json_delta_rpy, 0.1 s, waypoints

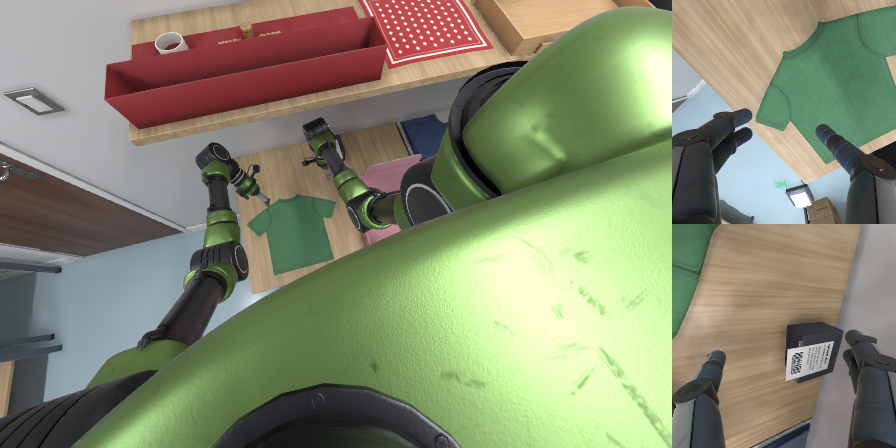R 580 -298 943, 39 -15 -91, 90 -14 41, 126, tips 0 -75 146, 12 74 147, -12 74 147. L 557 19 990, 0 0 -100, -88 -48 0, 69, tips 0 44 146, 12 -43 146, -12 -43 146. Base. Camera 78 -30 1801, 26 -18 -95, -56 -83 0

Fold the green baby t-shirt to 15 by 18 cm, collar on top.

{"right": {"position": {"x": -7.6, "y": 38.2, "z": 2.2}, "rotation": {"roll": 0.5, "pitch": 1.8, "yaw": 1.6}, "index": {"index_x": 0.0, "index_y": -0.1, "index_z": 0.0}, "middle": {"middle_x": 0.0, "middle_y": -0.1, "middle_z": 0.0}}, "left": {"position": {"x": -1.2, "y": 12.0, "z": 2.2}, "rotation": {"roll": 0.0, "pitch": 0.1, "yaw": 5.5}, "thumb": {"thumb_x": 0.0, "thumb_y": 0.4, "thumb_z": 0.0}, "index": {"index_x": 0.0, "index_y": 0.5, "index_z": 0.1}, "middle": {"middle_x": 0.0, "middle_y": 0.5, "middle_z": 0.1}}}
